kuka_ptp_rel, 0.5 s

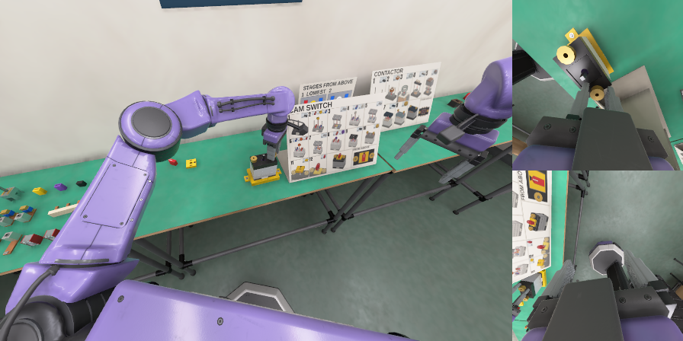R joints 148 60 46 97 76 118 -153, 480 -361 258, 0 0 -100, -64 -76 0, 94. L joints 112 4 59 59 -28 -93 144, 596 23 123, 0 0 -100, 95 -33 0, 32. Torso joints 726. Base. Camera 126 12 587, 63 10 -77, 16 -99 0

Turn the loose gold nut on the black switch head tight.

R: PTP_REL {A1 0.03, A2 0.10, A3 -0.03, A4 0.09, A5 -0.04, A6 -0.02, A7 0.02}
L: PTP_REL {A1 -5.29, A2 2.54, A3 9.94, A4 -0.30, A5 -7.85, A6 -6.12, A7 -40.40}
L: GRIP(0.1)
